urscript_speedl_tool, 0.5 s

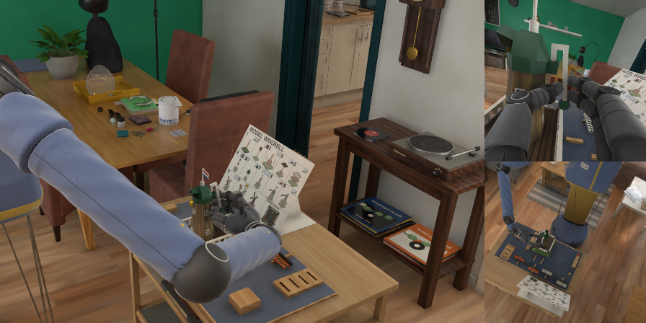R -38 905 1535, -55 0 84, 83 -17 54, 3, tips 0 -14 175, 15 11 178, -15 12 178. Base. Camera 1126, 2 44 90, 100 -4 0

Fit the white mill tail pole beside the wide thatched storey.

speedl(in_tool([-0.023, -0.001, 0.000, 0.02, 0.00, 0.01]), a=5)
rq_move(255)
set_thumb([0.000, 0.000, 0.000])
set_index([0.000, 0.000, 0.000])
set_middle([0.000, 0.000, 0.000])
set_base([0.000, 0.000, 0.000])
